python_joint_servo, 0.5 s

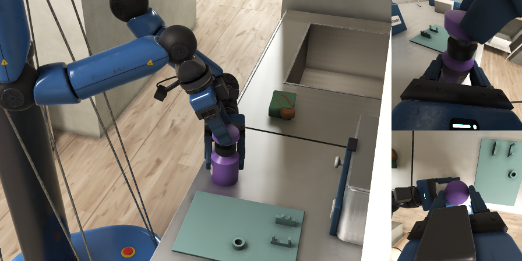R joints -24 -8 115 -4 -82 10, 442 -74 139, 41 10 -91, 23 -97 0, 57. L joints -14 5 58 84 -60 69, 446 -70 46, 20 -93 -31, -98 -21 0, 63. Torso joints 846. Base. Camera 601 -983 799, -19 79 -58, 97 23 -1
right.servo_j([-0.413, -0.148, 2.008, -0.076, -1.433, 0.174])
right.gripper.move(0.057)
left.servo_j([-0.237, 0.086, 1.011, 1.467, -1.042, 1.200])
left.gripper.move(0.063)
torso.move(0.846)
base.move(0.000, 0.000, 0.000)

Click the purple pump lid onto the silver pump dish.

right.servo_j([-0.406, -0.137, 1.979, -0.069, -1.437, 0.169])
right.gripper.move(0.047)
left.servo_j([-0.239, 0.086, 1.015, 1.462, -1.043, 1.203])
left.gripper.move(0.057)
torso.move(0.844)
